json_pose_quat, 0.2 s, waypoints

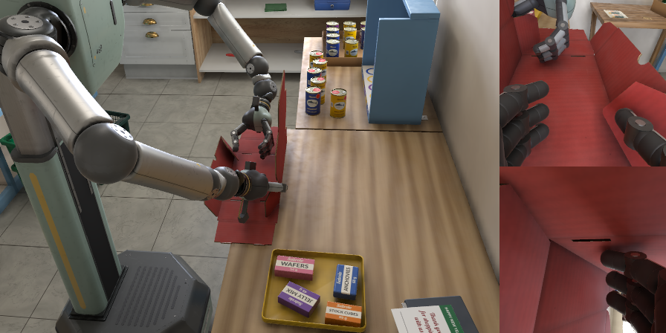R 534 -74 838, 39 72 -57, -92 35 -19, 49, tips 0 -37 145, 23 25 144, 0 30 146, -23 30 146. L 456 93 846, -13 -93 -34, -99 14 -1, 62, tips 0 40 145, 23 -40 147, 0 -40 147, -23 -40 147. Base. Camera 646 -1095 1642, -13 80 -58, 99 12 -5
{"right": {"position": [0.534, -0.074, 0.838], "rotation": [0.422, -0.538, 0.705, 0.188], "gripper": 0.049, "thumb": [0.000, -0.037, 0.145], "index": [0.023, 0.025, 0.144], "middle": [0.000, 0.030, 0.146], "ring": [-0.023, 0.030, 0.146]}, "left": {"position": [0.456, 0.093, 0.846], "rotation": [0.430, 0.537, -0.620, 0.377], "gripper": 0.062, "thumb": [0.000, 0.040, 0.145], "index": [0.023, -0.040, 0.147], "middle": [0.000, -0.040, 0.147], "ring": [-0.023, -0.040, 0.147]}, "base": [0.000, 0.000, 0.000]}

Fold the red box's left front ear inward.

{"right": {"position": [0.533, -0.079, 0.824], "rotation": [0.420, -0.539, 0.708, 0.178], "gripper": 0.047, "thumb": [0.000, -0.035, 0.144], "index": [0.023, 0.030, 0.146]}, "left": {"position": [0.472, 0.157, 0.845], "rotation": [0.414, 0.550, -0.627, 0.364], "gripper": 0.064, "thumb": [0.000, 0.041, 0.145]}}
